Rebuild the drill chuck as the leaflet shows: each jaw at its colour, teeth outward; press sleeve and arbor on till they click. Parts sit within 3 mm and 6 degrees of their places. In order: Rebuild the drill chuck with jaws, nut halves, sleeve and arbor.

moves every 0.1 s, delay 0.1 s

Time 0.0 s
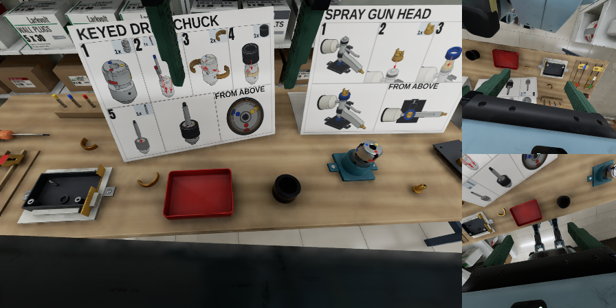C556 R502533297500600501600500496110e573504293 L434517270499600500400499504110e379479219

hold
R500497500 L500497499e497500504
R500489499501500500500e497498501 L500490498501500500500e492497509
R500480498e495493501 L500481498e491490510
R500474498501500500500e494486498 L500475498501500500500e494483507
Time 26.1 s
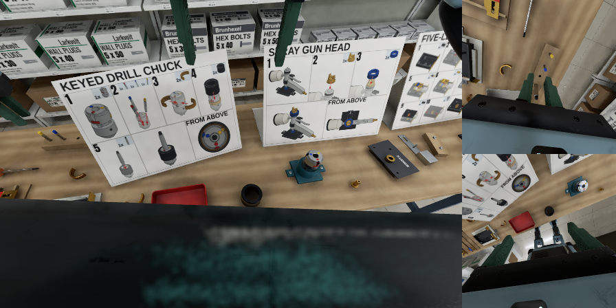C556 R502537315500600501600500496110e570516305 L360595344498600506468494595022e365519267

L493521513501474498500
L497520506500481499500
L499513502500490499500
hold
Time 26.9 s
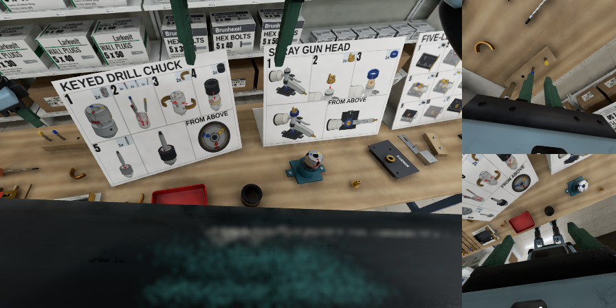C556 R502537315500600501600500496110e570516305 L357606350500600505431496572022e370522277

hold
L508506499
L515512498
L512518499e500506503
L504520501e500511504
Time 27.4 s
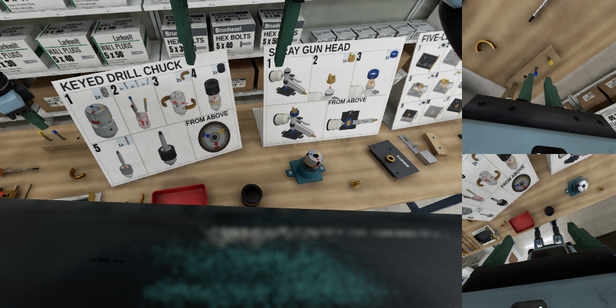C556 R502537315500600501600500496110e570516305 L360608350500600505431496572022e370522277

L500520501
L499516501
L500509501
hold
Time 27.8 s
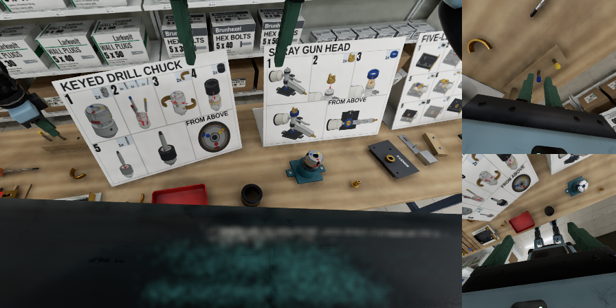C556 R502537315500600501600500496110e570516305 L361617350500600505431496572022e371527279

hold
L500500499500500501500
hold
hold
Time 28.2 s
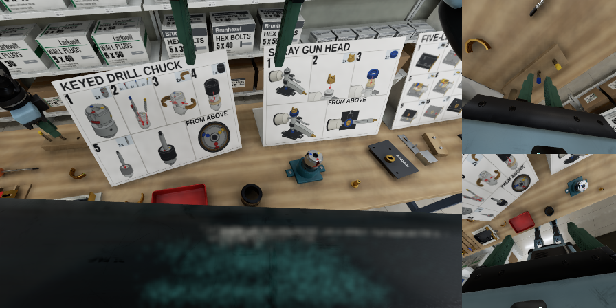C556 R502537315500600501600500496110e570516305 L361617350499600505431496572022e371527280

hold
hold
L500500500500500500478
hold
hold
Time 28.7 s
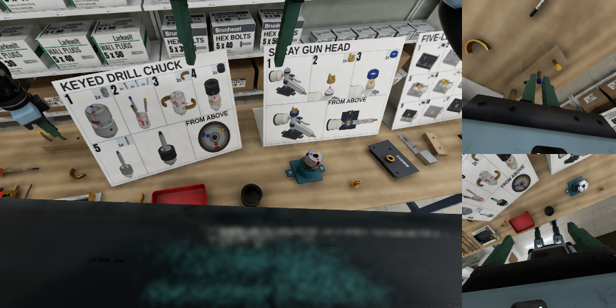C556 R502537315500600501600500496110e570516305 L361617350499600505431495572008e371527279

hold
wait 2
L500486500
L500472499
L501465498
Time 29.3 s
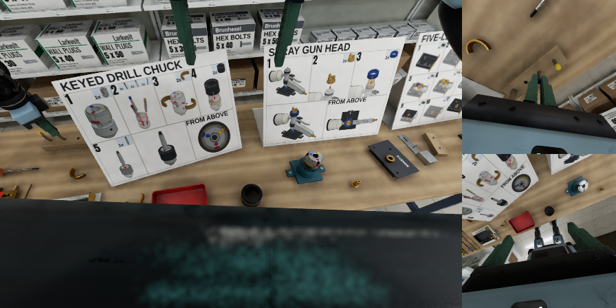C556 R502537315500600501600500496110e570516305 L361615350499600505431495572007e371525279

L500463497
L500454499
L500445500500500499500e499482489
L501440500e500481490
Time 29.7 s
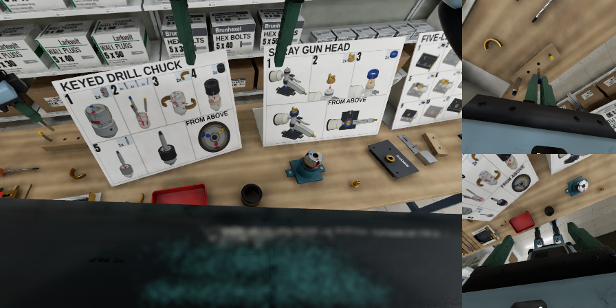C556 R502537315500600501600500496110e570516305 L361597350499600506431495572007e370518274

L501439500e505480494
L501438501e508479496
L500443500e509481498
L500453500e510483501
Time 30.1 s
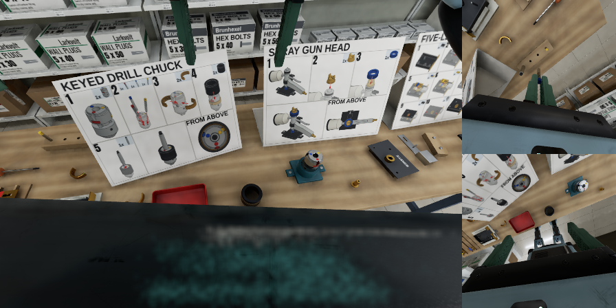C556 R502538315500600501600500496110e570516305 L361570350499600506431495572007e371509270

L500465500e508489502
L500481500
L500495500
hold
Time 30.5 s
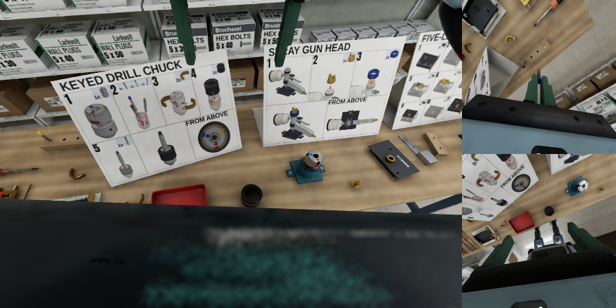C556 R502537314500600500600500496110e570516305 L361555349499600505431496572007e374504270

hold
hold
hold
B499498497
B498495488
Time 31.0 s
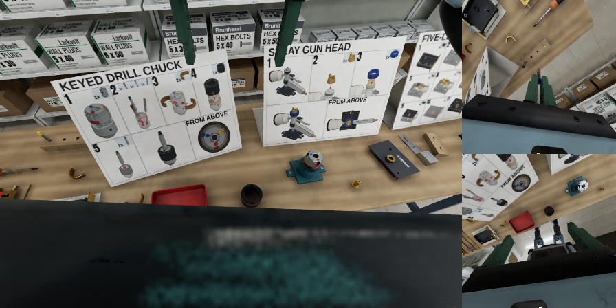C556 R502537314500600501600500496110e570516305 L361554349499600505431495572007e374503270

B497491476
L503498500 B496486464
B494482453
B493479444
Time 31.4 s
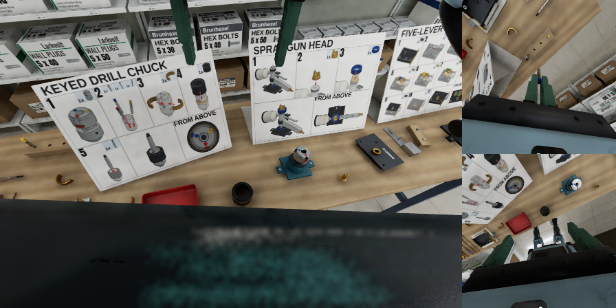C556 R502537314500600501600500496110e571516305 L361555349499600505431496572007e375503270

B491476436
B490473431
B490472427
B489471425
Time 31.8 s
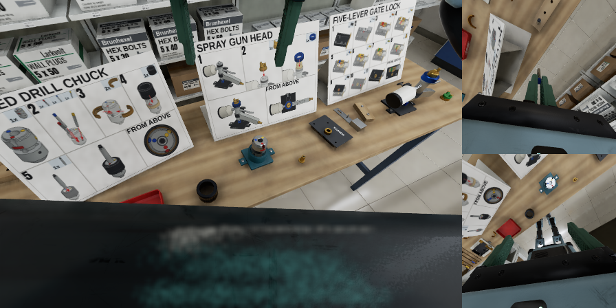C556 R502537314500600501600500496110e570516304 L361554349499600505431496572007e375503270

B489472426
B490473428
B491475434
B492478441
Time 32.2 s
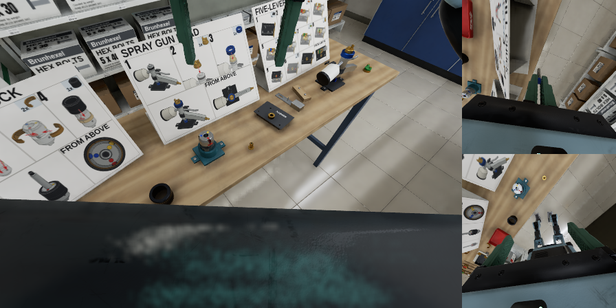C556 R502537314500600501600500496110e570516305 L361554349499600505431495572007e374503270

B493481449
B495484459
B496489470
B498494482
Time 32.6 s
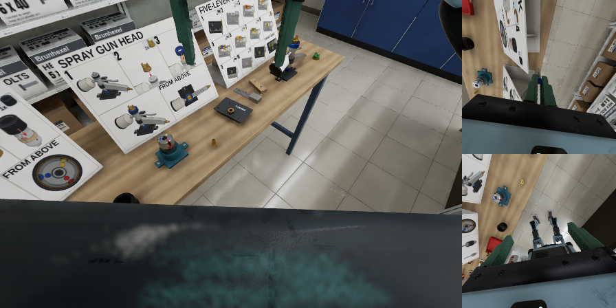C556 R502537314500600501600500496110e569516305 L361554349499600505431495572007e374503270

hold
hold
hold
hold
